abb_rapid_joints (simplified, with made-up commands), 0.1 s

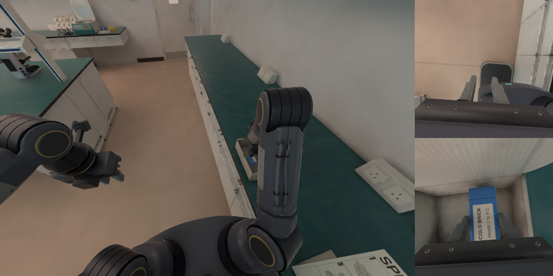R joints -21 38 -45 114 -39 26 111, 415 -388 84, 6 -41 -91, -100 1 -7, 58. L joints -25 -19 0 115 -22 84 26, 279 218 359, 17 -1 -99, 0 -100 1, 30. Torso joints 578. Base. Camera 48 -16 740, 65 -13 -75, -20 -98 0
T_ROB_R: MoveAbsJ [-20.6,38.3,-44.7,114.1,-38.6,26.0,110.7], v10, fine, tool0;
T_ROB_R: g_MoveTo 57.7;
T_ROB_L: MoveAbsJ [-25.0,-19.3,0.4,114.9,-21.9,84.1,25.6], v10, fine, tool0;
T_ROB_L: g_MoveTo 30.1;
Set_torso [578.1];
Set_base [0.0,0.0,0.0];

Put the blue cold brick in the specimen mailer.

T_ROB_R: MoveAbsJ [-18.4,45.9,-45.1,114.0,-38.4,18.7,113.7], v400, fine, tool0;
T_ROB_R: g_MoveTo 47.8;
